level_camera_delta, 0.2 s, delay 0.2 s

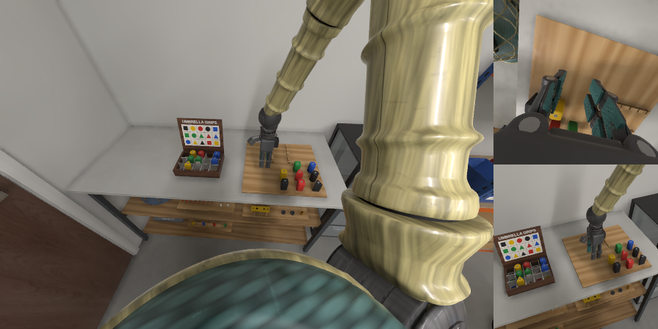R 86 551 563, -1 100 -1, 8 1 100, 44. Base. Head -24 46. Camera 661, 0 72 70, 100 0 0

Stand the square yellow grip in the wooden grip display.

R577502477501500499500 B500500500
